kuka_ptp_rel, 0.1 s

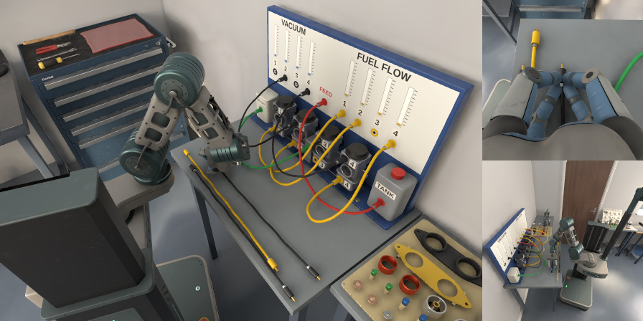R joints 73 39 25 140 -44 39 25, 240 -346 23, 68 23 -69, -24 -83 -50, 11, tips 0 -15 158, 13 0 157, 0 15 157, -15 0 157. Torso joints 549. Base. Camera -591 -283 800, 70 -14 -70, -26 -96 -7

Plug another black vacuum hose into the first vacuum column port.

GRIP(7.7)
SET_index({index_x -2.2, index_y 0.0, index_z -0.5})
